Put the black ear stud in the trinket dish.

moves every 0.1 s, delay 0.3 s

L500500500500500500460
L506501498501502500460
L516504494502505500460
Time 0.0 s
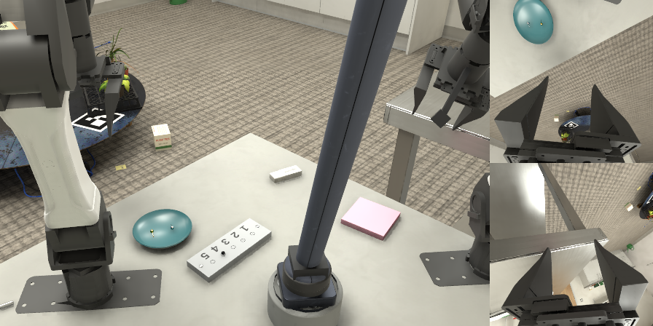C534 R587607452494583556408473530075 L437597415500600500400500491075

L529509489504509500481
L541515484506513500500
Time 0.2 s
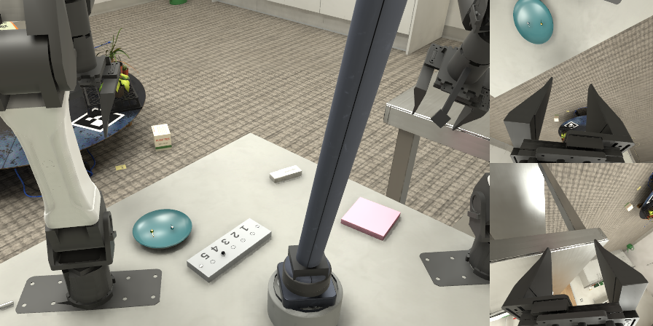C534 R587607452494583556408473530075 L437597415501600500400501492039

L550518481508516500500
L554518478509517499500
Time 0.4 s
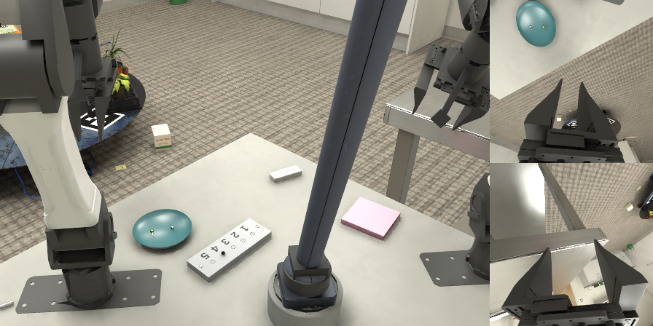C534 R587607452494583556408473530075 L444599413501600503400501499020

L554520476510518498500
L553522474510518497500
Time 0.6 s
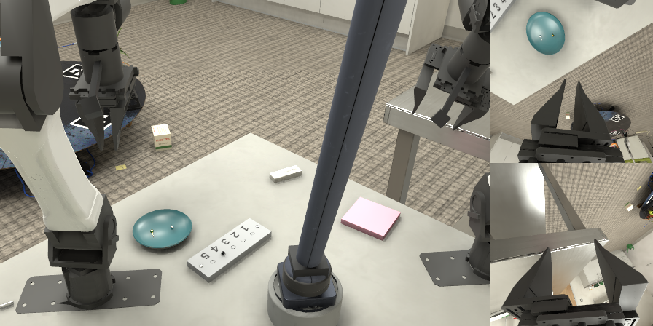C534 R587607452494583556408473530075 L451602410501600507400501508020

L551526473510518497500
L549528471510518496500
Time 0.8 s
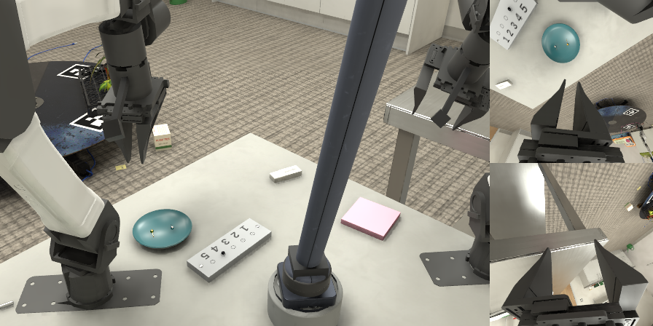C534 R587607452494583556408473530075 L462605406504599513402501520020

L544529472510518496500
L539529475510516496500
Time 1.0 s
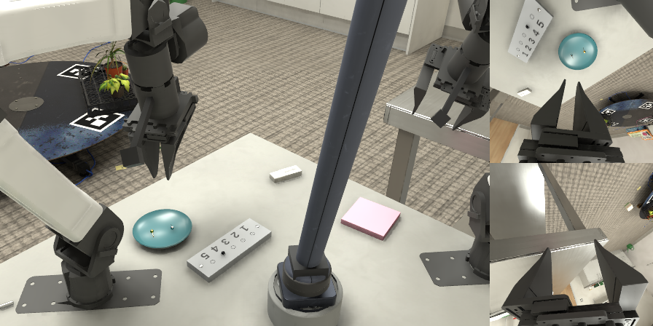C534 R587607452494583556408473530075 L472610401509598519405502532020

L531526480509513497500
L523521486507509498500
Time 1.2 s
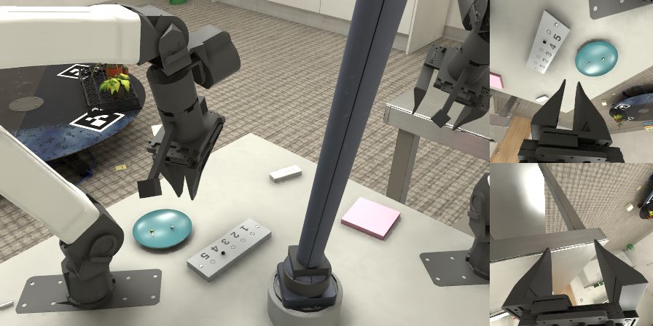C534 R587607452494583556408473530075 L481615396514596524410502544020

L514514492504506499500
L507507496
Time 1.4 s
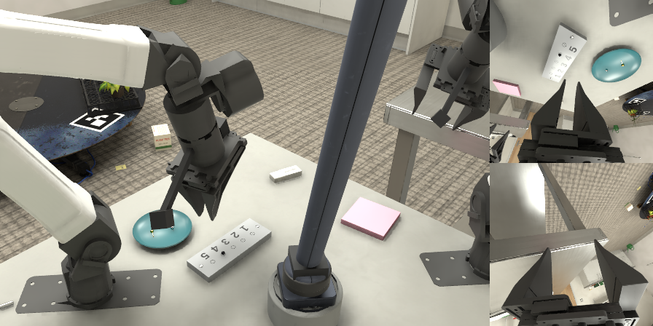C534 R587607452494583556408473530075 L487620392519594528415501552020

hold
L501501500
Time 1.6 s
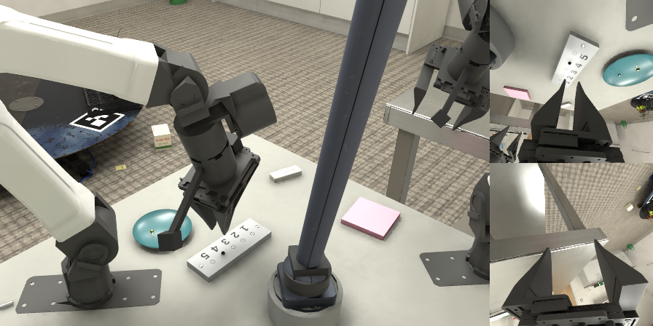C534 R587607452494583556408473530075 L490623390521593530417500556020

hold
L501505501
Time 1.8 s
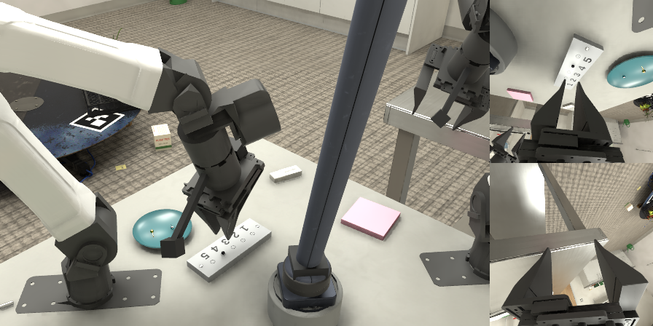C534 R587607452494583556408473530075 L491624390521593530418500557020

L500511500
L500514499
L500514499
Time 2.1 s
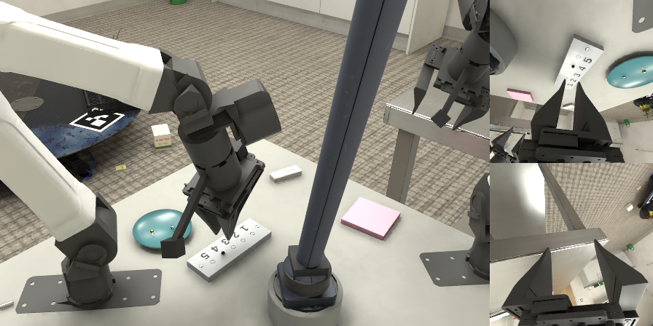C534 R587607452494583556408473530075 L491624390521593530418500557020

L501513500
L501511500
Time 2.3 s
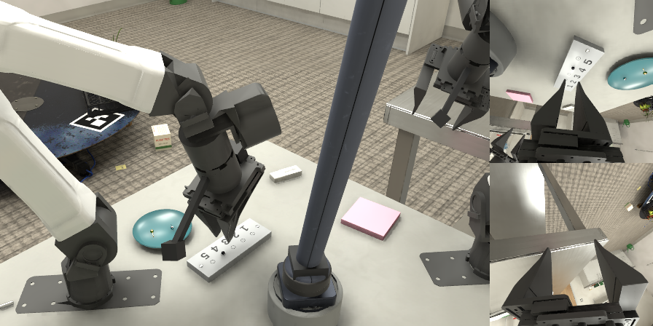C534 R587607452494583556408473530075 L491626389521593530418500557020

L501510501
L501508501
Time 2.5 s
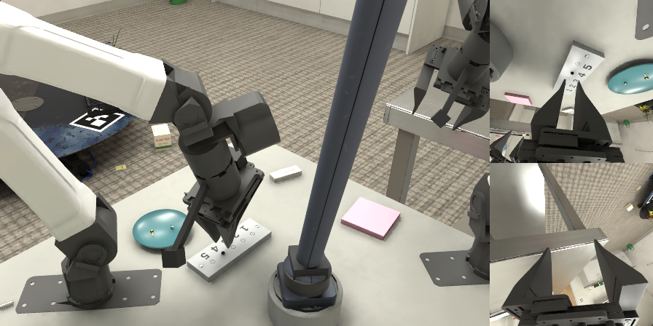C534 R587607452494583556408473530075 L491629389521593530418500557020

hold
L501502501
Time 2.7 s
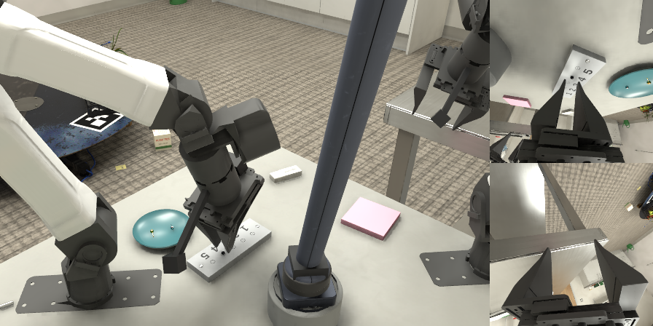C534 R587607452494583556408473530075 L491631389521593530418500557020

hold
hold
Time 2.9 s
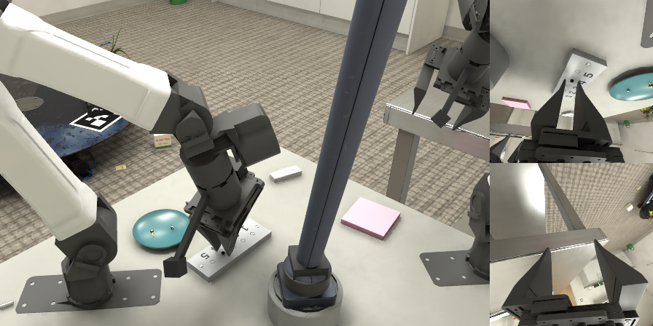C534 R587607452494583556408473530075 L491632389521593530418500557020

L501501501501500500486
hold
hold
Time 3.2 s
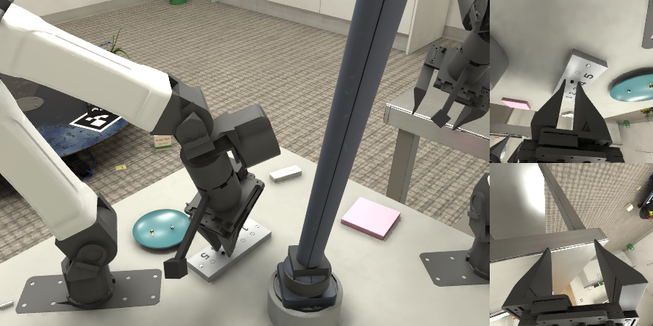C534 R587607452494583556408473530075 L491632389521593530418500557020

L501501500500499499497
hold
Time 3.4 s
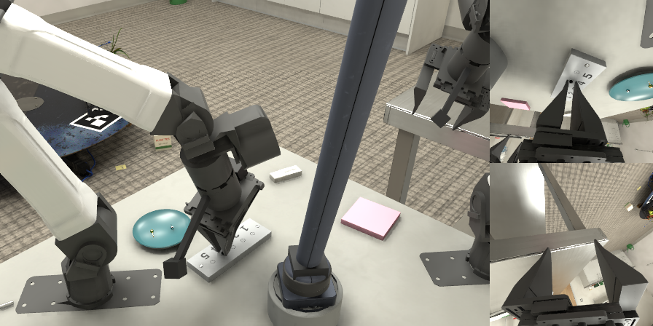C534 R587607452494583556408473530075 L491632389521593530418500557005

hold
L501497500500500500506
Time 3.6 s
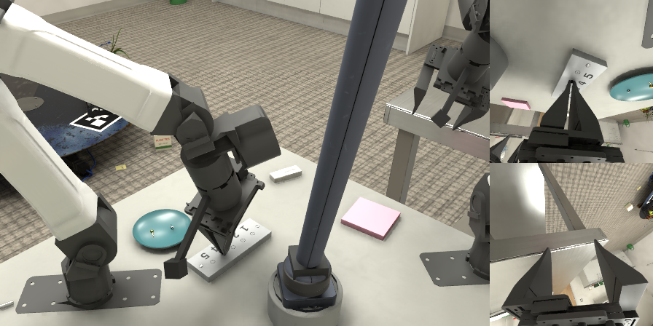C534 R587607452494583556408473530075 L491632389521593530418500557005

L500493500
L498486502501498500500
L495483504501496499500
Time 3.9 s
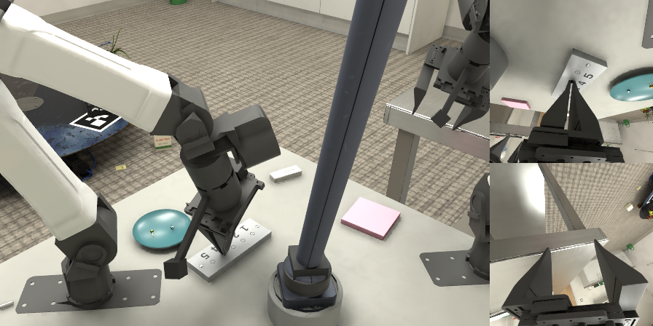C534 R587607452494583556408473530075 L491632389521593530418500557005

L487483508502492499500
L478486513503487499500
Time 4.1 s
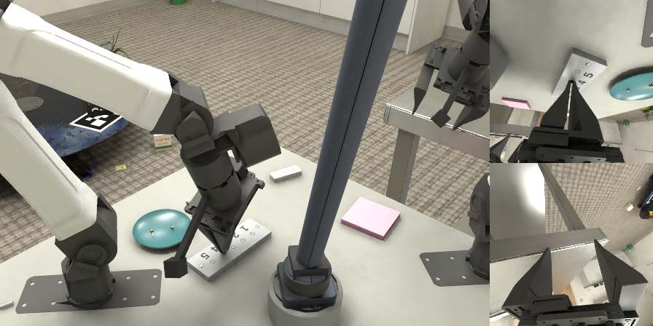C534 R587607452494583556408473530075 L491631389521593531418500557005

L472489517504482499500
L470493518504480499500
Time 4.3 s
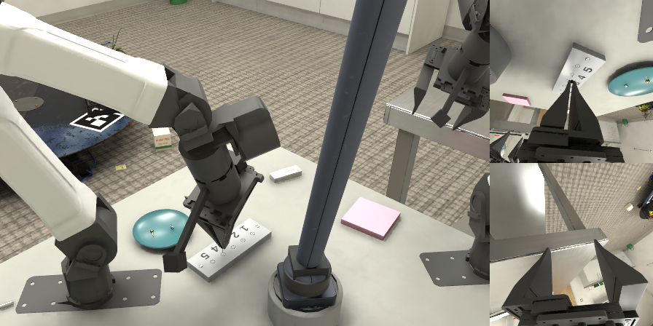C534 R587607452494583556408473530075 L490627390521593532416500554005

L468497518504480499500
L466501518504480500500
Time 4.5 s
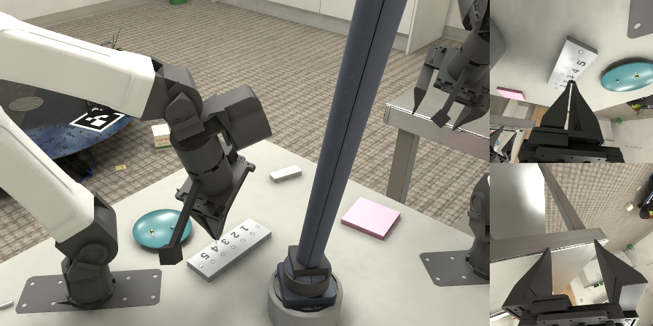C534 R587607452494583556408473530075 L486625393519592535411500547005

L466506518503481500500
L468509518503483499500
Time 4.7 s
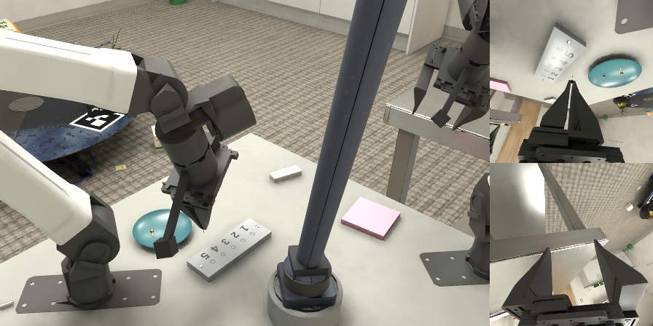C534 R587607452494583556408473530075 L480624396515590540406500535005

L475511514502488500500
L484511509502493500500
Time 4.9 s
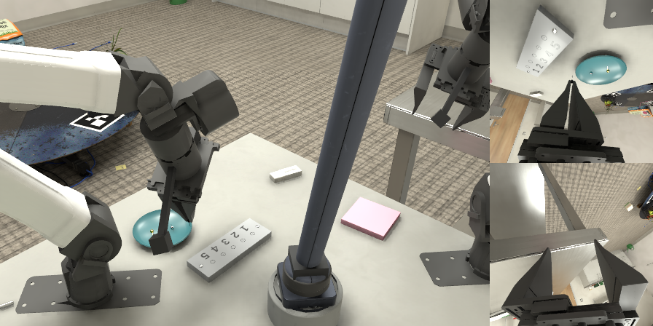C534 R587607452494583556408473530075 L474624400510589544403500522005

L493507504
hold
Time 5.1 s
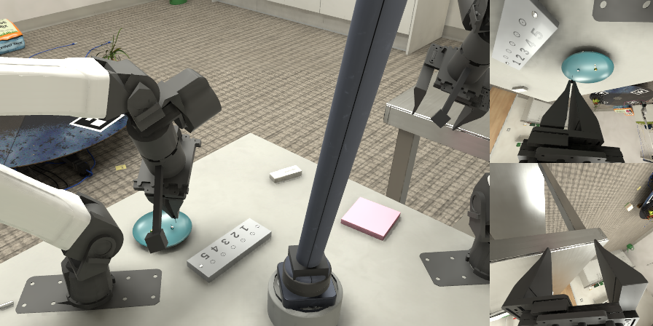C534 R587607452494583556408473530075 L468626403505589546401500512005

L500501501
hold
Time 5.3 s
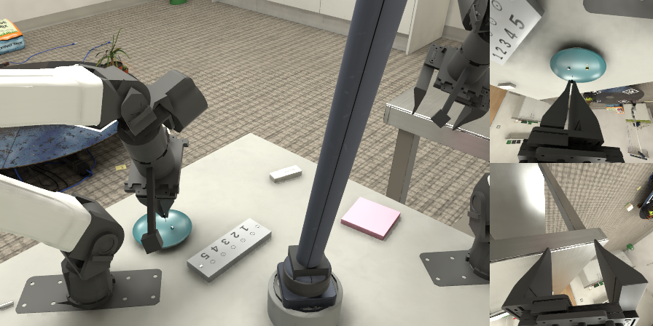C534 R587607452494583556408473530075 L466628404503588547400499508005

L501501500
L501504500
